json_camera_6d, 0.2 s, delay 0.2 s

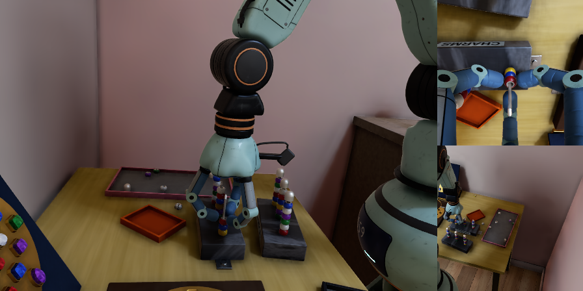R 10 123 532, -9 95 29, -40 23 -89, 19, tips 0 -17 133, 15 8 133, -15 9 133. Base. Camera 1150, 9 -95 -29
{"arm": {"position": [0.010, 0.123, 0.532], "rotation": [0.912, 0.193, -0.362, -0.401, 0.235, -0.885], "gripper": 0.019, "thumb": [0.000, -0.017, 0.133], "index": [0.015, 0.008, 0.133], "middle": [-0.015, 0.009, 0.133]}, "base": [0.000, 0.000, 0.000]}

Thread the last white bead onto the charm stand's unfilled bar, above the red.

{"arm": {"position": [0.011, 0.065, 0.520], "rotation": [0.914, 0.191, -0.359, -0.398, 0.239, -0.886], "gripper": 0.019, "thumb": [0.000, -0.017, 0.133], "index": [0.015, 0.009, 0.133], "middle": [-0.015, 0.009, 0.133]}, "base": [0.000, 0.000, 0.000]}
